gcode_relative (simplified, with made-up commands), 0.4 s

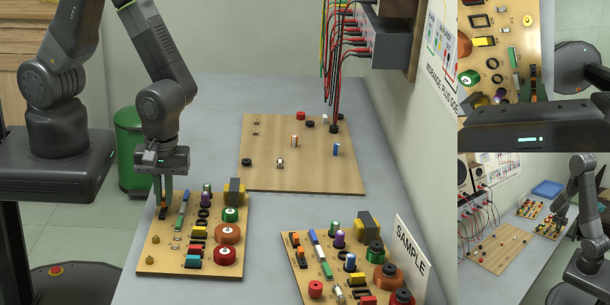R 356 -223 44, 0 0 -100, -100 0 0, 9. Base. Camera 565 -1333 735, -6 89 -46, 100 7 1

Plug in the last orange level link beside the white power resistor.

G91 G1 X0.0 Y0.4 Z-9.9 A0.0 B0.0 C0.0 S6.1
